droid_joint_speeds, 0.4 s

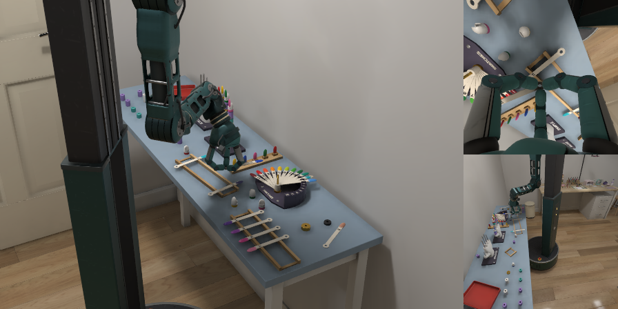R joints -78 -7 97 -40 -100 -78, 199 217 865, 1 0 -100, -89 46 -1, 11, tips 0 -14 137, 11 6 137, -13 7 138. Torso joints 837. Base. Camera 444 -1397 1870, -12 85 -50, 99 13 -1

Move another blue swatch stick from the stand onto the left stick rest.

[-0.70, -0.10, -0.29, 0.09, 0.16, 0.44, 1.00, 0.000, 0.000, 0.000, 0.000, 0.000, 0.000, 0.000, 0.000, 0.000, 0.000, 0.000, 0.000, 0.000]
